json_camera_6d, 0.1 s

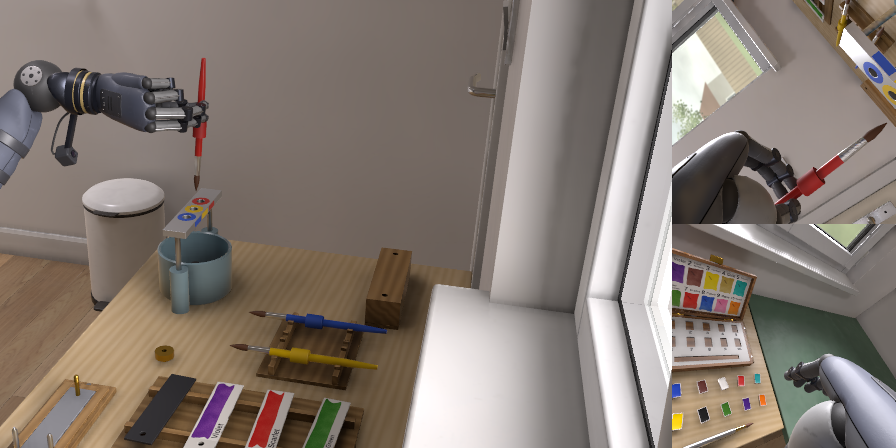R -425 136 590, -4 90 42, 58 37 -73, 96, tips 15 -12 123, 21 106 124, 4 106 125, -13 107 122, -28 104 102. L -200 -164 1199, 88 -13 46, -47 -41 78, 6, tips 16 -35 124, 24 -56 125, 6 -55 125, -10 -42 56, -22 -42 51. Base. Camera 1411, 4 -90 -42
{"right": {"position": [-0.425, 0.136, 0.590], "rotation": [0.815, -0.212, 0.539, 0.577, 0.370, -0.728], "gripper": 0.096, "thumb": [0.015, -0.012, 0.123], "index": [0.021, 0.106, 0.124], "middle": [0.004, 0.106, 0.125], "ring": [-0.013, 0.107, 0.122], "little": [-0.028, 0.104, 0.102]}, "left": {"position": [-0.200, -0.164, 1.199], "rotation": [-0.088, 0.905, 0.415, -0.473, -0.405, 0.782], "gripper": 0.006, "thumb": [0.016, -0.035, 0.124], "index": [0.024, -0.056, 0.125], "middle": [0.006, -0.055, 0.125], "ring": [-0.010, -0.042, 0.056], "little": [-0.022, -0.042, 0.051]}, "base": [0.000, 0.000, 0.000]}

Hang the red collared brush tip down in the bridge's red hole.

{"right": {"position": [-0.425, 0.136, 0.590], "rotation": [0.815, -0.212, 0.539, 0.577, 0.370, -0.728], "gripper": 0.096, "thumb": [0.015, -0.012, 0.123], "index": [0.021, 0.106, 0.124], "middle": [0.004, 0.106, 0.125], "ring": [-0.013, 0.107, 0.122], "little": [-0.028, 0.104, 0.102]}, "left": {"position": [-0.203, -0.158, 1.205], "rotation": [-0.058, 0.903, 0.426, -0.490, -0.398, 0.776], "gripper": 0.000, "thumb": [0.016, -0.046, 0.120], "index": [0.023, -0.051, 0.123], "middle": [0.005, -0.048, 0.121], "ring": [-0.010, -0.043, 0.056], "little": [-0.021, -0.042, 0.051]}, "base": [0.000, 0.000, 0.000]}
